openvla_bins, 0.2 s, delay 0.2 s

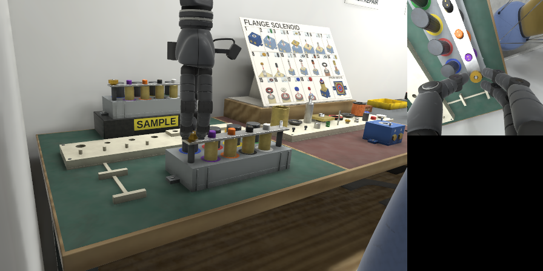R -22 -20 567, -5 96 28, 13 28 -95, 25, tips 0 -25 176, 15 23 178, -15 23 178. Base. Camera 268, 4 -96 -28

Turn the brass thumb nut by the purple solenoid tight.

127 128 128 132 56 108 43 128 128 128 128 128 128 128 128 128 128 128 128
